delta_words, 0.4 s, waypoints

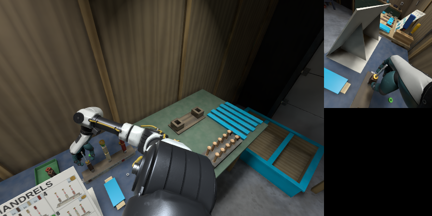R -354 631 367, 16 97 -20, -79 0 -62, 19, tips 15 23 125, 15 71 125, 7 44 69, -10 40 62, -22 41 56. Base. Head -79 40. Camera 1559, 0 64 77, 100 0 0

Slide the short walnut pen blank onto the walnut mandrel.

R right 1 up 11 tipaway 0 open 1t500499500i500501500m500500503r500500504l501498504 B500500500 E501500
